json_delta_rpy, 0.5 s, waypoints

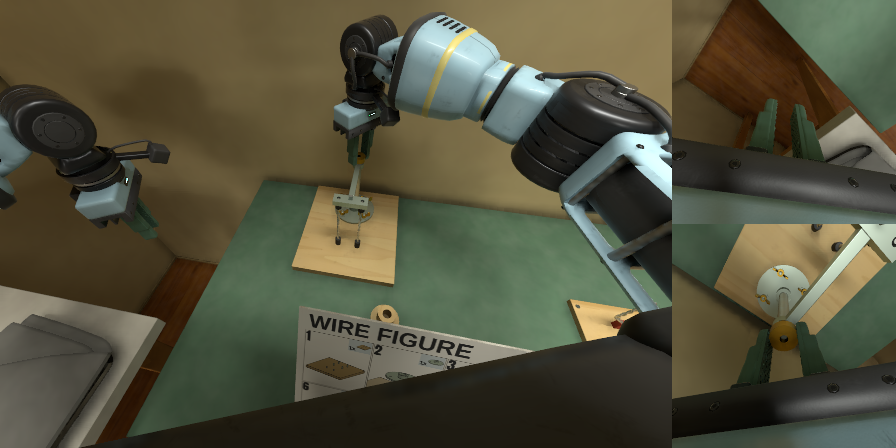R 650 -144 186, 0 1 -100, -49 87 1, 27. L 538 281 162, -1 0 -100, -99 -17 1, 17. Base. Head -10 52. Camera 201 -13 532, 61 -11 -79, -17 -98 0

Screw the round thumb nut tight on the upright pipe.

{"right": {"position": {"x": 0.1, "y": 0.0, "z": -1.3}, "rotation": {"roll": 0.0, "pitch": 0.0, "yaw": 8.4}, "grip": 0.34}, "left": {"position": {"x": 0.7, "y": -0.1, "z": -0.7}, "rotation": {"roll": 0.0, "pitch": 0.0, "yaw": 0.2}}, "base": {"forward": 0.3, "left": 0.3, "turn_left": -0.1}}
